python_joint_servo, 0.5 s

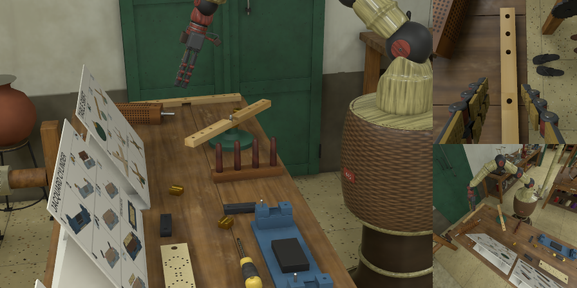R joints 55 49 -4 81 26 41 -65, 544 -600 877, 37 -3 -93, -13 -99 -2, 48. Torso joints 153. Base. Camera 1078 1466 1536, -28 -88 -39, -95 32 -3
arm.servo_j([0.963, 0.862, -0.065, 1.422, 0.447, 0.718, -1.141])
arm.gripper.move(0.048)
torso.move(0.153)
base.move(0.000, 0.000, 0.000)

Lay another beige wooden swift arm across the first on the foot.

arm.servo_j([0.960, 0.877, -0.060, 1.412, 0.447, 0.691, -1.128])
